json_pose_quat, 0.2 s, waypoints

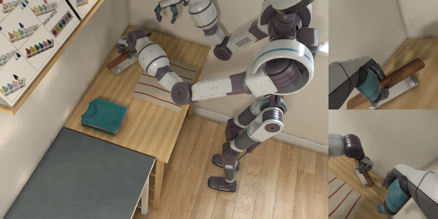R 621 -310 1096, 0 0 -100, 100 0 0, 56, tips 22 20 153, 30 96 155, 6 97 155. L 826 -169 884, 0 0 -100, -88 47 0, 31, tips 21 -32 153, 29 -84 154, 6 -85 154. Base. Camera 303 1218 2302, 11 -59 -80, -97 -25 6
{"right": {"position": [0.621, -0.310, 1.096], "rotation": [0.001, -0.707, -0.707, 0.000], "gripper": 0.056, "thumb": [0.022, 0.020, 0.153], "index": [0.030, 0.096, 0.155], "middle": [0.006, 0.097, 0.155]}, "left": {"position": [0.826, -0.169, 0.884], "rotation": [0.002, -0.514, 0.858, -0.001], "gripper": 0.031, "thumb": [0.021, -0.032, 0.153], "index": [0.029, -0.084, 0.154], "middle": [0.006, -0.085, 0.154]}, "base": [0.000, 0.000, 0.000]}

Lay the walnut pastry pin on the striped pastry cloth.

{"right": {"thumb": [0.022, 0.020, 0.154]}, "left": {"position": [0.789, -0.158, 0.905], "rotation": [0.002, -0.525, 0.851, -0.001], "gripper": 0.017, "thumb": [0.025, -0.063, 0.143], "index": [0.029, -0.062, 0.147], "middle": [0.006, -0.074, 0.151]}}
